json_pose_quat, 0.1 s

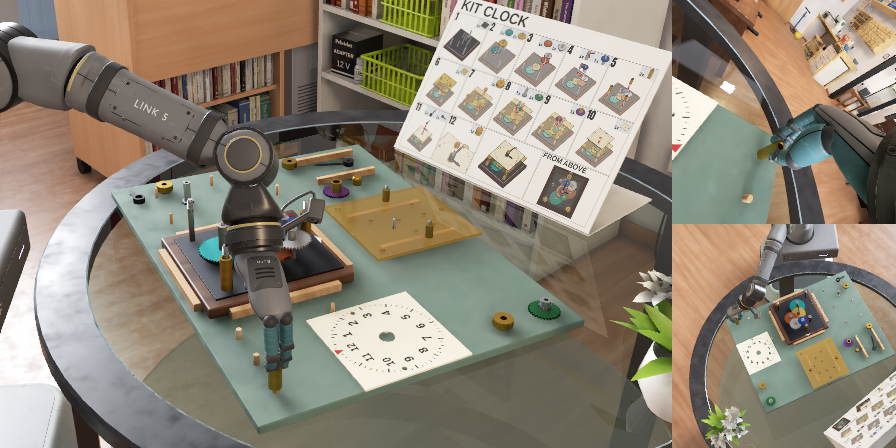R 543 -321 65, 0 0 -100, 8 -100 0, 7, tips 12 28 105, 21 47 106, 5 49 105. Base. Camera 497 -1064 649, 13 86 -49, 99 -13 3
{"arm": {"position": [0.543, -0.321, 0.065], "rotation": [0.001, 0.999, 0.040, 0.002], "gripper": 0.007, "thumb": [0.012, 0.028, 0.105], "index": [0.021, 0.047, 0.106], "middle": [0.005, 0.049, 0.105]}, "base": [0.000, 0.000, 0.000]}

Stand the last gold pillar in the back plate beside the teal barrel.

{"arm": {"position": [0.543, -0.320, 0.086], "rotation": [0.000, 0.999, 0.040, -0.002], "gripper": 0.000, "thumb": [0.014, 0.038, 0.102], "index": [0.019, 0.040, 0.104], "middle": [0.005, 0.046, 0.104]}}
